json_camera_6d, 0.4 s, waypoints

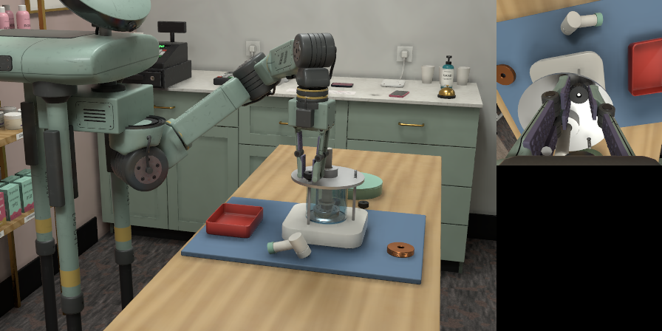R 128 9 1386, 0 96 28, -90 -13 42, 23. Base. Camera 564, 0 -96 -28
{"arm": {"position": [0.128, 0.009, 1.386], "rotation": [-0.438, 0.252, -0.863, -0.899, -0.128, 0.419], "gripper": 0.023}, "base": [0.000, 0.000, 0.000]}

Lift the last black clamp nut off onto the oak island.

{"arm": {"position": [0.129, -0.050, 1.385], "rotation": [-0.549, 0.233, -0.802, -0.836, -0.159, 0.526], "gripper": 0.015}, "base": [0.000, 0.000, 0.000]}
